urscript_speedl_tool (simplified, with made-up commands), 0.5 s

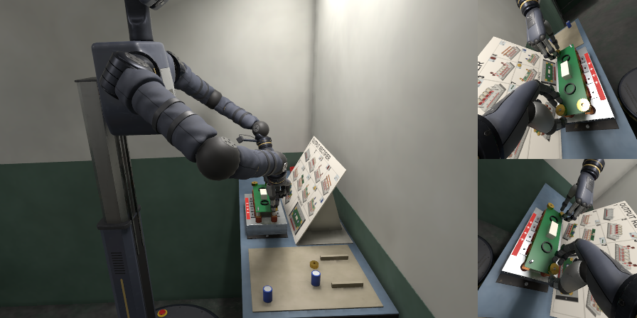R 104 517 1004, 0 100 -1, 20 1 98, 30, tips 15 25 124, 24 69 125, 6 70 125, -10 41 64, -22 40 58. L 101 516 1222, 0 100 1, -33 -1 94, 30, tips 15 -24 124, 24 -69 125, 6 -70 125, -10 -41 66, -21 -39 59. Base. Camera 1475, -1 32 95, 100 4 0

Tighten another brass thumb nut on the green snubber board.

right: speedl(in_tool([-0.001, 0.002, 0.001, -0.01, -0.01, -1.57]), a=5)
right: rq_move(175)
right: set_thumb([0.000, 0.000, 0.000])
right: set_index([0.000, 0.000, 0.000])
right: set_middle([0.000, 0.000, 0.000])
right: set_ring([0.000, 0.000, 0.002])
right: set_little([0.001, -0.001, 0.002])
left: speedl(in_tool([0.001, -0.001, 0.002, 0.00, 0.01, -1.68]), a=5)
left: rq_move(173)
left: set_thumb([0.000, 0.000, 0.000])
left: set_index([0.000, 0.000, 0.000])
left: set_middle([0.000, 0.000, 0.000])
left: set_ring([0.000, 0.000, 0.000])
left: set_little([0.000, 0.000, 0.000])
set_base([0.000, 0.000, 0.000])
